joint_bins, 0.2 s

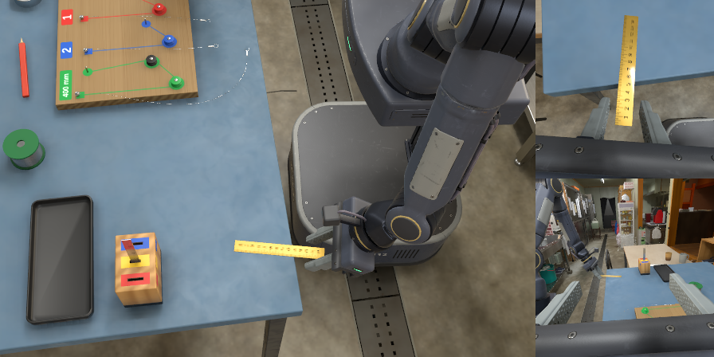R joints 20 25 8 99 60 85 52, 448 -111 301, -1 100 -7, 100 2 5, 110. L joints 61 21 -13 122 72 33 -147, 276 486 3, 54 -7 -84, -12 -99 0, 37. Torso joints 527. Camera 397 839 942, -5 -46 -88, -100 4 3

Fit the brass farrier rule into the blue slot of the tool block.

128 128 128 128 128 128 128 255 128 128 128 128 128 128 128 0 128
